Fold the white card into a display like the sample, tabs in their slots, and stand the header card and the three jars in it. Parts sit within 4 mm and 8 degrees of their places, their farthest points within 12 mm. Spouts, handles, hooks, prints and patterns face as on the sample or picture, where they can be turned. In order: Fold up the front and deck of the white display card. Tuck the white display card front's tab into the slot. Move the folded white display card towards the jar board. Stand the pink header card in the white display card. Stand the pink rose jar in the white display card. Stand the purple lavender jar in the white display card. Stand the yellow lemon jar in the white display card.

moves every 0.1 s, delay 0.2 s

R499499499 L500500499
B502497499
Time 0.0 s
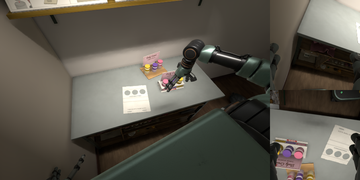C554 R565635361500600500411500455126t500425646i512574647m488574647e620567305 L419674261484556581588471538126t500575645i512426647m488426647e449601149

B508489497
B516478493
L501499504 B523467490
B528459488
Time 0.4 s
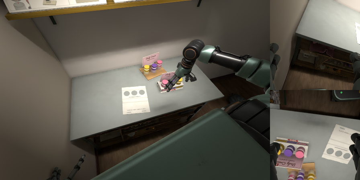C553 R565633362500600501411501455126t500425646i512574647m488574647e622568308 L420674263484556581588471538126t500575645i512426647m488426647e451601152

B532452486
B534449484
B535449484
B533453486
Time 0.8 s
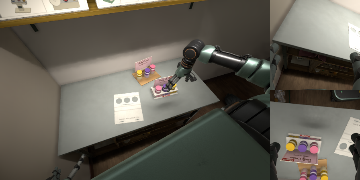C554 R565635361500600500411500455126t500425646i512574647m488574647e620568304 L419674261484557581588471538126t500575645i512426647m488426647e449601148

B528459488
B524465489
B517475492
B510486495
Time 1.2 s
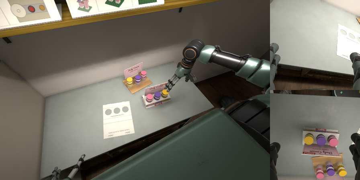C554 R564635360500600499411500455126t500425646i512574647m488574647e619568303 L418674261483557581588472538126t500575645i512426647m488426647e448601147

hold
hold
L498500496
hold
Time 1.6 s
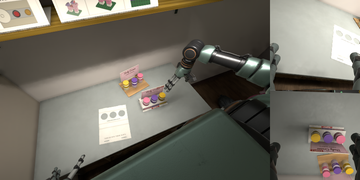C554 R564635360500600500411500455126t500425646i512574647m488574647e620567304 L418674261483557581588471538126t500575645i512426647m488426647e448601148

hold
hold
hold
hold
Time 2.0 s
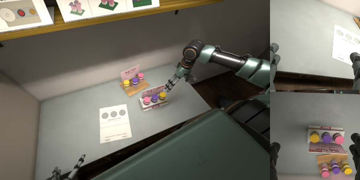C554 R565635361500600500411500455126t500425646i512574647m488574647e620568305 L419674261484557581588471538126t500575645i512426647m488426647e449601149

hold
R496498495500501500500t500502500i500498500m500498500 L499497502500501499500t500497500i500503500m500503500
R494498493499503501500t500511500i500489500m500489500 L499495508499502498500t500489500i500511500m500511500
R489501489498507501500t500512500i500488500m500488500 L499492520499504495500t500488500i500512500m500512500
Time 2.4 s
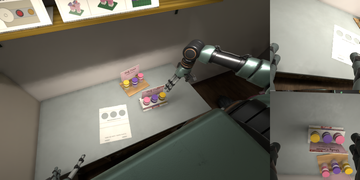C554 R564634360500600500410500455126t500426646i512573647m488573647e620568305 L419674262484557581588471537126t500574646i512427647m488427647e449601149

R484504483497511502500t500510499i500489499m500489499 L499489531498506492500t500490500i500511500m500511500
R478505477496514503500t500507499i500490499m500490499 L498487541497508489500t500497501i500501500m500501500
R474506473495516503500t500506500i500489500m500489500 L498485547496510488500t500489503i500509502m500509502
R471506471495517504500t500506500i500488500m500488500 L498484551496511487500t500501500i500503500m500503500
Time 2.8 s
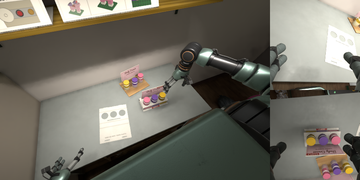C554 R558636353496600496405495470102t500439645i512558647m488558647e619574303 L419670275497560580587462531106t500562646i512439647m488439647e441609156

R472506471495518504500t500506500i500488500m500488500 L498484551496511487500t500500498
R473507476495518503500t500508500i500488500m500488500 L499484549496511487500t500502498i500497499m500497499
R471508479495518504500t500508500i500488500m500488500 L499482551496511487500t500488500i500508500m500508500
R470507485495517504500t500509500i500488500m500488500 L498483550496510487500t500499500i500500499m500500499
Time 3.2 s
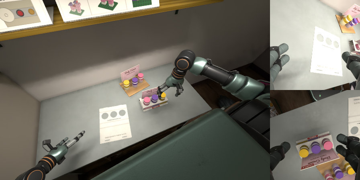C554 R545639341489599490401489497080t500447646i512544647m488544647e614590299 L419663298523563575582447520101t500560646i512442647m488442647e432623179

R469508489495517504500t500509500i500488500m500488500 L498483551497510487500
R468508495495517504500t500509500i500495500m500495500 L499484551497511487500t500505499
R468508500495517503500t500509500i500495500m500495500 L499484550496511488500
R468508505495517503500t500512500i500497500m500497500 L498483550496510488500
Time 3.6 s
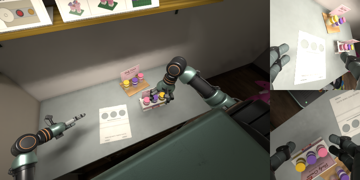C554 R533642337481597487403484521059t500456646i512532647m488532647e603606294 L419657317543560567574434512097t500558646i512444646m488444646e427629202

R467508509496517504500t500501500i500499500m500499500 L498483549497510488500i500499500m500499500
R466508512496518504500t500508498i500492498m500492498 L499485543497509489500
R466508515495517503500t500504500i500499500m500499500 L500488534497507492500
R465508516495517504500t500505500 L500494522498504495500
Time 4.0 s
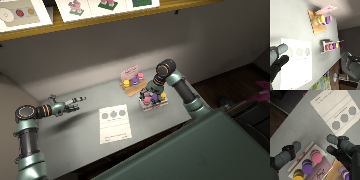C554 R517647341471595486415482550046t500465645i512528646m488528646e578623290 L419649341566552554560420504099t500559645i512442646m488442646e420621240

R466508515496517504500t500503500i500499500m500499500 L501500510
R466508515496518503500t500512497i500491498m500491498 L501501502500500499500
R465508515496518503500t500501500i500501500m500501500 L500499499
R465509516496518504500
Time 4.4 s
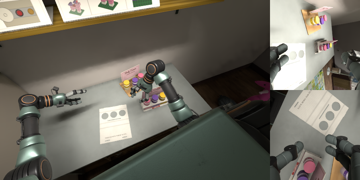C554 R503651347464592487430482569039t500471645i512526646m488526646e564626291 L420648347571550550556417503099t500559645i512442646m488442646e418616248

R466509516496517504500
R466509516496517504500
R466508516496517504500
R470507513497516503500
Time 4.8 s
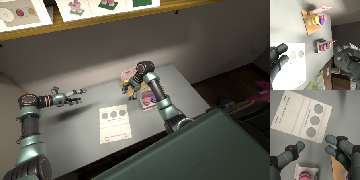C554 R485655356455589491454485588039t500471645i512527646m488527646e546626292 L419648347571550550556417503099t500559645i512442646m488442646e418616249

R476505510497513503500
R485505506498508502500
R494505503500504501500
R499503500
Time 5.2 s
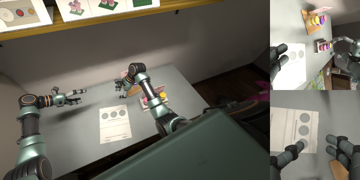C554 R475658361451587496471489595039t500471645i512528646m488528646e540625293 L419648347571550550556417503099t500559645i512442646m488442646e418616249

R501501499
hold
hold
hold
hold
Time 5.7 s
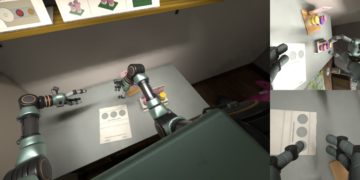C554 R474660361450587497474488596040t500471645i512528646m488528646e538625293 L419648347571550550556417503099t500559645i512442646m488442646e418616249

R501498498 L501498499
hold
L501498498
hold
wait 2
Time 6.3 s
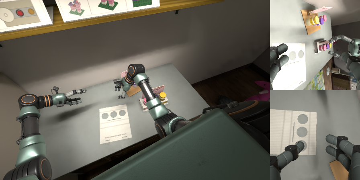C554 R474659361450587497474488596040t500471645i512528646m488528646e538625293 L419648347571550550556417503099t500559645i512442646m488442646e418616249

R501500499 L501500499
R501504499e499505502 L501505499e499504502
R501511499e499512502 L501511499e499511502
R501517499e499517502 L500516499e499517502
R500521500e499519502 L500521500e499519502
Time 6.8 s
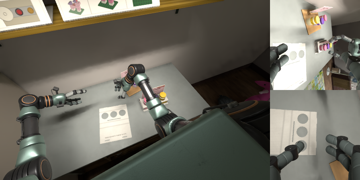C554 R474660361450587497474488596040t500471645i512528646m488528646e538625293 L419648347571550550556417503099t500559645i512442646m488442646e418616249

R500526500e499520501 L500526499e500519503
R500523499e499520501 L501523499e500519502
R501519498e499520501 L501519499e500519502
R501518499e499519502 L501518499e500519502
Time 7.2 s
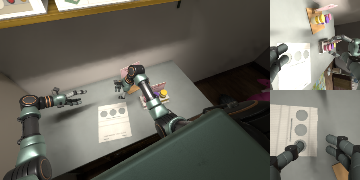C554 R474661361450587497474488596040t500471645i512528646m488528646e539625293 L419650347571550550556417503099t500559645i512442646m488442646e418616249

R501519499e499519502 L501519499e500519502
R501518499e499519502 L501518499e499519502
R501519499e499520502 L501518499e499519502
R500519499e499519502 L501518499e499519502
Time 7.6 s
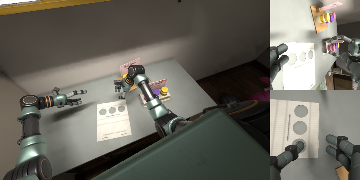C554 R474661361450587497474488596040t500471645i512528646m488528646e539624293 L419650347571550550556417503099t500559645i512442646m488442646e418615249

R500518499e499519502 L500518499e499519502
R501519499e499520502 L500519499e499519502
R501520499e499520502 L500520499e499520501
R501519499e499520502 L501520499e500520501
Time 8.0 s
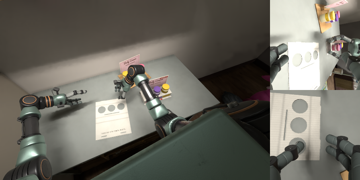C554 R474661361450587497474488596040t500471645i512528646m488528646e539625293 L419650347571550550556417503099t500559645i512442646m488442646e418616249

R500518499e499519502 L501519499e500519501
R500517499e499519502 L501517499e500519501
R500513500e498518503 L501512499e499519501
R501507499e499512503 L501507499e499513501
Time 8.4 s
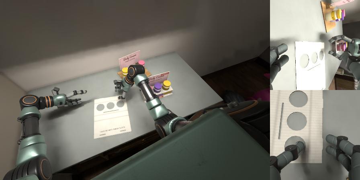C554 R474661361450587497474488596040t500471645i512528646m488528646e539624293 L419650347571550550556417503099t500559645i512442646m488442646e418615249

R501501499 L500501499
hold
hold
hold
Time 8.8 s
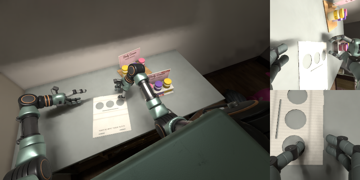C554 R474659361450587497474488596040t500471645i512528646m488528646e538625293 L419648347571550550556417503099t500559645i512442646m488442646e418616249

hold
R501504500
R501508501
R501514500499500500500
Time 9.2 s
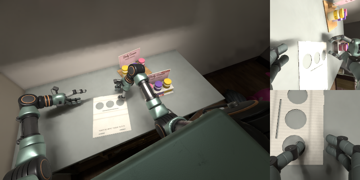C554 R474660361450587497474488596040t500471645i512528646m488528646e539625293 L419648347571550550556417503099t500559645i512442646m488442646e418616249

R501517500
R501514500
R501508500
R501504499
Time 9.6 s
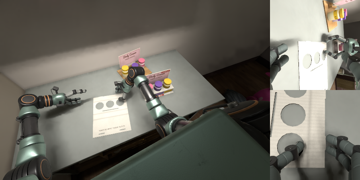C554 R474666361450587496474489596040t500471645i512528646m488528646e539625293 L419648347571550550556417503099t500559645i512442646m488442646e418616249

hold
R501504500t500499501
hold
Rt500502501i500496500m500496500
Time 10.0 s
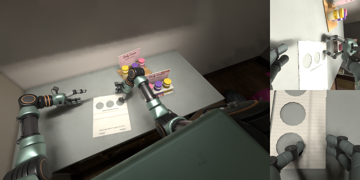C554 R474666362450586496474490596039t500471645i512528646m488528646e539625294 L419648348571550550556417503099t500559645i512442646m488442646e418616249

Rt500511500i500489500m500489500
Ri500489500m500489500
Rt500512500i500488500m500488500
Rt500502499i500499499m500497499
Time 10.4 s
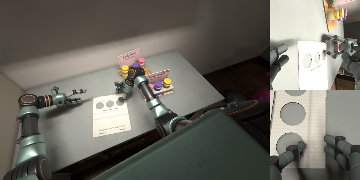C554 R474666362450586496474489596029t500476645i512522646m488523646e539625294 L419648348571550550556417503099t500559645i512442646m488442646e418616250

Rt500508497i500497498m500493498
Rt500514494i500494497m500488496
Rt500515494i500492497m500487496
hold
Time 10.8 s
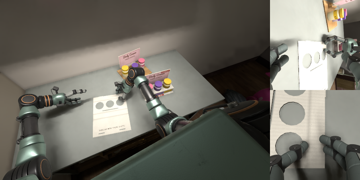C554 R474666362450586497474488596022t500479645i512514645m488523647e539625294 L419648348571550550556417503099t500559645i512442646m488442646e418616249

Rm500486496
Ri500499500
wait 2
R499503500499499499500
R496502501499497499500
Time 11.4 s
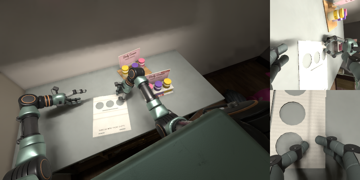C554 R474666362450586497474488596019t500480645i512508643m488523646e539625293 L419648348571550550556417503099t500559645i512442646m488442646e418616250

R490501503499494500500
R484501504499491500500
R479502506499487500500
R477500507500486500500 L500500499
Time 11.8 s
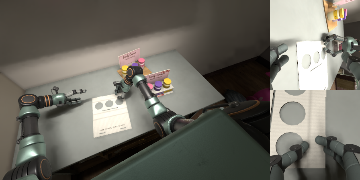C554 R470666363451587493466488593019t500480645i512508643m488523647e535623297 L419648348571550550556417503099t500559645i512442646m488442646e418616249

R481495504502488501500 L501503500
R487488500505492503500 L502506500
R496482498507496504500t500508497i500504501m500488496 L503509500
R501480496508499504500t500503499i500507502m500491497 L503512500
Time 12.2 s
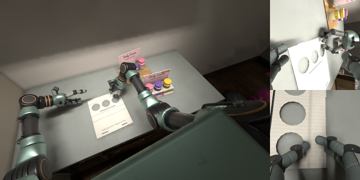C554 R463664365451586488451484586018t500482644i512508643m488525648e529618302 L420650347571550550556417503099t500559645i512442646m488442646e419616249

R502485496506500503500 L503511500
R501491498504500502500 L502507500
Rm500492498 L501504500
hold
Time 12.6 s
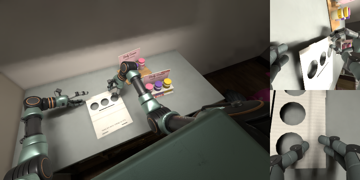C554 R463658365448585495451475583022t500480645i512514645m488524647e530620298 L420654348571549550556417503099t500559645i512442646m488442646e418615250

hold
hold
hold
hold
L503499501
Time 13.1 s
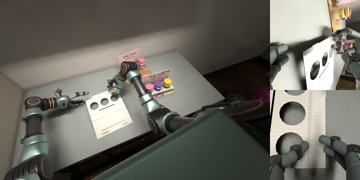C554 R462658365447585495451474583022t500480645i512515645m488524647e530621297 L420655348571550550556417503099t500559645i512442646m488442646e419615250

L507499502
L512498505
L517499507
L519499508
L518499508
